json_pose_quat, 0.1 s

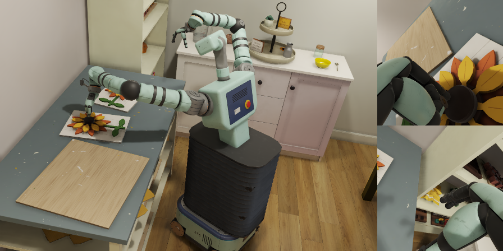R 516 -111 299, 0 0 -100, 100 0 0, 81, tips 13 -10 103, 18 89 104, 3 90 105. L 545 525 69, 1 2 -100, 58 -82 -1, 0, tips 18 -37 67, 14 -45 106, 5 -36 62. Base. Camera -817 1557 1173, 48 -67 -56, -77 -63 10
{"right": {"position": [0.516, -0.111, 0.299], "rotation": [0.001, -0.707, -0.707, 0.001], "gripper": 0.081, "thumb": [0.013, -0.010, 0.103], "index": [0.018, 0.089, 0.104], "middle": [0.003, 0.090, 0.105]}, "left": {"position": [0.545, 0.525, 0.069], "rotation": [0.009, -0.953, -0.304, -0.008], "gripper": 0.000, "thumb": [0.018, -0.037, 0.067], "index": [0.014, -0.045, 0.106], "middle": [0.005, -0.036, 0.062]}, "base": [0.000, 0.000, 0.000]}

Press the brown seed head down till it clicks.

{"right": {"position": [0.517, -0.111, 0.298], "rotation": [0.002, -0.707, -0.707, 0.001]}, "left": {"position": [0.545, 0.525, 0.073], "rotation": [0.010, -0.953, -0.304, -0.007], "thumb": [0.018, -0.038, 0.068], "index": [0.014, -0.041, 0.105]}, "base": [0.000, 0.000, -0.001]}
